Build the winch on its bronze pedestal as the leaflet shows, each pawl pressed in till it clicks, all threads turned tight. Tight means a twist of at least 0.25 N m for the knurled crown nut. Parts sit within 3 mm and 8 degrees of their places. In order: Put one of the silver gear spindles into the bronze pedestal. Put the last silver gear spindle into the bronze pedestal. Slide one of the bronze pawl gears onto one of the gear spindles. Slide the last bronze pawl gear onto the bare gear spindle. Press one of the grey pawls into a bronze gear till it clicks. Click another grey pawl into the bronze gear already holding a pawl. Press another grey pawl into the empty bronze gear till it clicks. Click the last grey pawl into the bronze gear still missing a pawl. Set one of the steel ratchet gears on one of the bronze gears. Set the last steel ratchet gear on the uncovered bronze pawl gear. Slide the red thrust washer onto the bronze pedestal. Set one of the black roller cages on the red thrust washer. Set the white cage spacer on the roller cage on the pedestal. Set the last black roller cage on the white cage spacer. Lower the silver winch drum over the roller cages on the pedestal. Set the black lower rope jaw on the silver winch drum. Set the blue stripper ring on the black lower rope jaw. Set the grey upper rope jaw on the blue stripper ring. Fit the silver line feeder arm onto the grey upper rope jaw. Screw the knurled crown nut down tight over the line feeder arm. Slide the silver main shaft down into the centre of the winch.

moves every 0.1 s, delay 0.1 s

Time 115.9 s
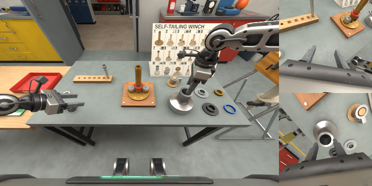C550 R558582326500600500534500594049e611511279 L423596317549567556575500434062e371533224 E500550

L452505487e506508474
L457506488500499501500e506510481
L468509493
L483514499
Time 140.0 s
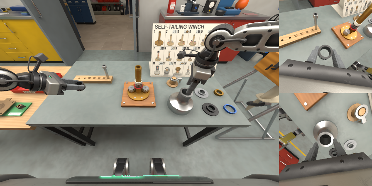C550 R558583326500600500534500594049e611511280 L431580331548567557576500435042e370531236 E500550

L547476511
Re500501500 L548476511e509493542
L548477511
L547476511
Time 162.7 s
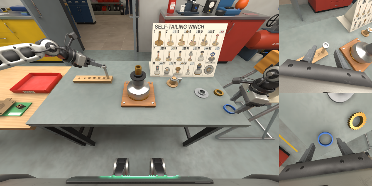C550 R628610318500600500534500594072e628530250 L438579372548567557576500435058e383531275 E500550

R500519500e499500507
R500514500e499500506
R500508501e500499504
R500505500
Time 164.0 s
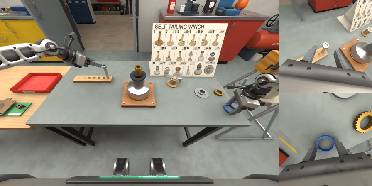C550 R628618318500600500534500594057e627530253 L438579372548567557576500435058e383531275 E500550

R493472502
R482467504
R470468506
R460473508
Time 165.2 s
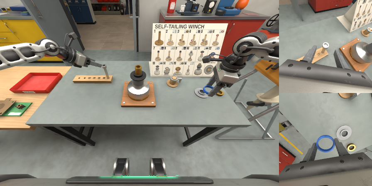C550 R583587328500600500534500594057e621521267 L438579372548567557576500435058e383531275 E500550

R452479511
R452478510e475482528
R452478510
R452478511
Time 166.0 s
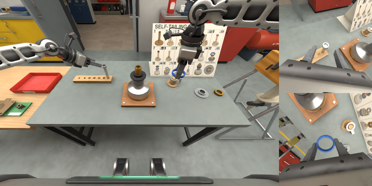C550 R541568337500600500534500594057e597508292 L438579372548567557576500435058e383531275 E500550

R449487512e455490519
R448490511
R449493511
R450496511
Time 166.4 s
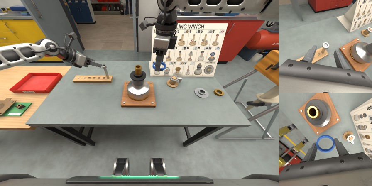C550 R519562341500600499534500594057e577505300 L438579372548567557576500435058e383531275 E500550

R456500510
R467508507
R481516504
R493523502
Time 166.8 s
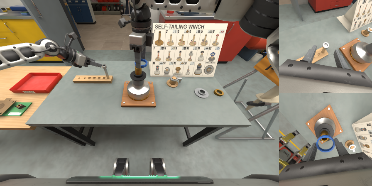C550 R500562345500600499534500594057e559507304 L438579372548567557576500435058e383531275 E500550

R499523501
R500517501
R500510500
R500506500
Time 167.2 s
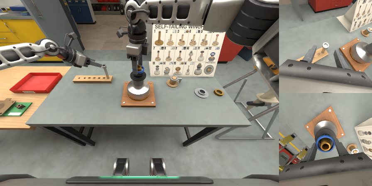C550 R498571346500600500534500594057e557511306 L438579372548567557576500435058e383531275 E500550

R501504500
hold
R500501500
hold
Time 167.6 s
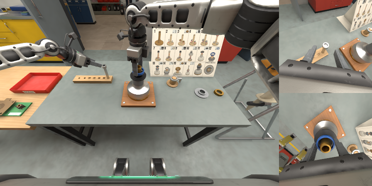C550 R498573346500600500534500594057e558512306 L438579372548567557576500435058e383531275 E500550

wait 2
R499503500
R499505500
R500506500
R500505500
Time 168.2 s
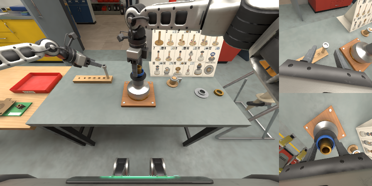C550 R497575346500600500534500594057e557513306 L438579372548567557576500435058e383531275 E500550

R500506500
R500506500
R500506500
R500505500
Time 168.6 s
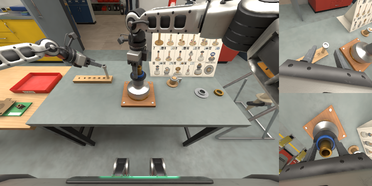C550 R497577346500600500534500594057e557514306 L438579372548567557576500435058e383531275 E500550

hold
hold
R500502500500500500511
hold
hold
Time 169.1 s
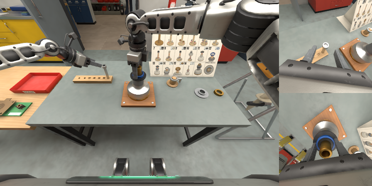C550 R497578346500600500534500594058e557514307 L438579372548567557576500435058e383531275 E500550

hold
R500498500
R500489500
R500476500
R501465500
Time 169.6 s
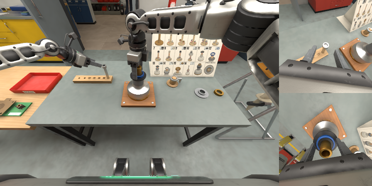C550 R497577346500600500534500594068e557514306 L438579372548567557576500435058e383531275 E500550

R504461500
R512470500
R522486500e518489495
R534502501
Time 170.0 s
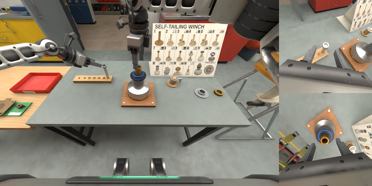C550 R500562346500600500534500594068e559507305 L438579372548567557576500435058e383531275 E500550

R543513501
R548519501
R550520501
R550520501
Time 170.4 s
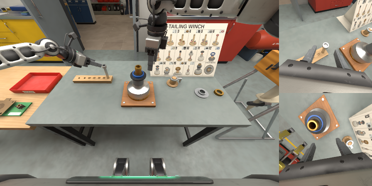C550 R517566346500600500534500594068e574507302 L438579372548567557576500435058e383531275 E500550

R549520501
R549520501
R549520501
R549519501e529509484
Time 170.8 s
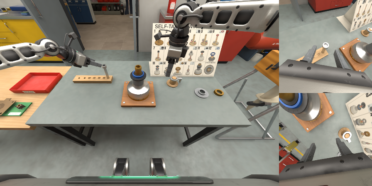C550 R539575347500600500534500594068e591512297 L438579372548567557576500435058e383531275 E500550

R549520501e526506483
R549520501e524508483
R549519501
R549519501
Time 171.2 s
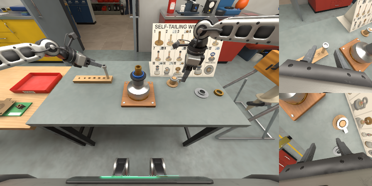C550 R563585347500600500534500594068e605518288 L438579372548567557576500435058e383531275 E500550

R549520501
R549520501
R549520501
R545522501
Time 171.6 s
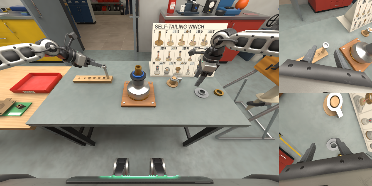C550 R582592348500600500534500594068e611522283 L438579372548567557576500435058e383531275 E500550

R538524501
R526524501
R514522501
R505516500
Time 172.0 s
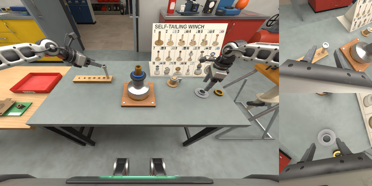C550 R599602348500600500534500594068e613527281 L438579372548567557576500435058e383531275 E500550

R501510500
R500506500
R500503500
hold
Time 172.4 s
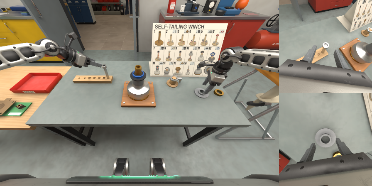C550 R600608348500600500534500594068e613530281 L438579372548567557576500435058e383531275 E500550

hold
R500509500
R500517501
R499518500
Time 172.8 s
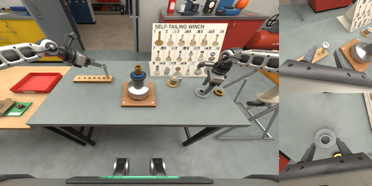C550 R600609348500600500534500594068e613530281 L438579372548567557576500435058e383531275 E500550

R499513500e497503504
R500508500e497500504
R500504501
hold
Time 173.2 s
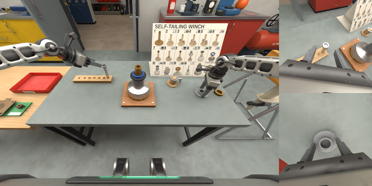C550 R600615349500600500534500594068e611532283 L438579372548567557576500435058e383531275 E500550

hold
hold
R500500500500500500460
R500500500500500500460
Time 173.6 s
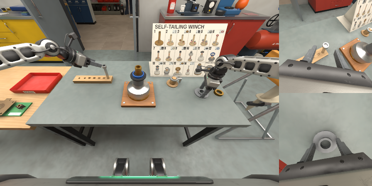C550 R600616348500600500534500594068e611532283 L438579372548567557576500435058e383531275 E500550

R500500500500500500460
R500500500500500500490
R500493500500500500490
R499482500500500500490
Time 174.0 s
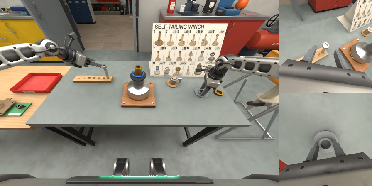C550 R600616348500600500534500594044e611532283 L438579372548567557576500435058e383531275 E500550

R493471500
R482463499
R471461499
R461465500
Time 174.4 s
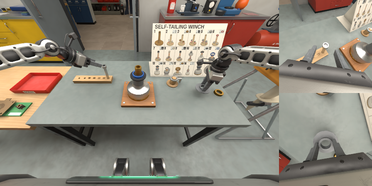C550 R595602348500600500534500594044e613527281 L438579372548567557576500435058e383531275 E500550

R456469500
R455471499
R455470499
R455471499e484482512
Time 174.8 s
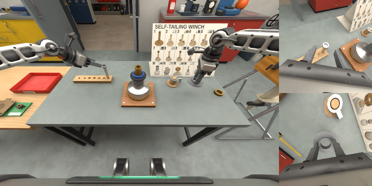C550 R573587348500600500534500594044e608520286 L438579372548567557576500435058e383531275 E500550

R455471499
R455470499
R455470499
R455471499
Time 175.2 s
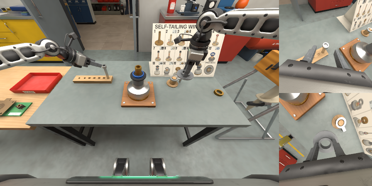C550 R556575347500600500534500594044e602514290 L438579372548567557576500435058e383531275 E500550

R454472499
R453474499
R452477499
R451481499e464487512
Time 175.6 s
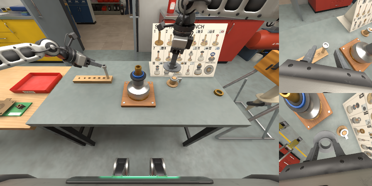C550 R533562347500600500534500594044e586507298 L438579372548567557576500435058e383531275 E500550

R449485499e460488511
R447489499
R448493499
R451496500
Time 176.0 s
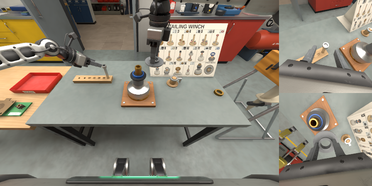C550 R513557346500600500534500594044e572503301 L438579372548567557576500435058e383531275 E500550

R461501499
R475509499
R487512500
R495510501
